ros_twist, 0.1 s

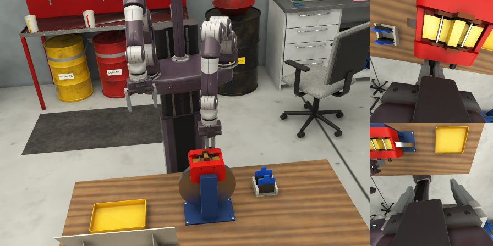R 331 -249 506, 0 0 -100, 0 -100 0, 94. L 399 12 286, 0 -1 -100, -16 -99 1, 14. Base. Camera 1743 -353 1311, -83 16 -54, 23 97 -6

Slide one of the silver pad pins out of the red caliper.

right_twist: {linear: {x: 0.000, y: 0.000, z: 0.000}, angular: {x: 0.00, y: 0.00, z: 0.00}}
right_gripper: {position: 0.094}
left_twist: {linear: {x: -0.063, y: 0.010, z: 0.000}, angular: {x: 0.00, y: 0.00, z: 0.00}}
left_gripper: {position: 0.000}
cmd_vel: {linear: {x: 0.000, y: 0.000}, angular: {z: 0.00}}
